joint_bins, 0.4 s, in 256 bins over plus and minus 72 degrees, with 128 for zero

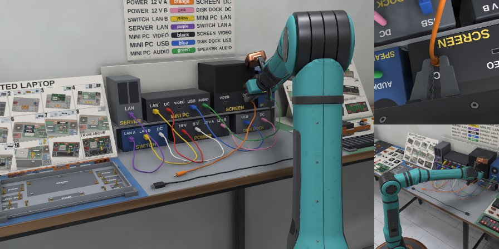R joints 32 5 101 49 31 -61, 785 -342 145, 82 -5 -57, 5 100 0, 10. Camera -426 499 415, 88 -42 -24, -44 -90 -4

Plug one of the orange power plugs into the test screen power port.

128 129 128 130 127 126 0
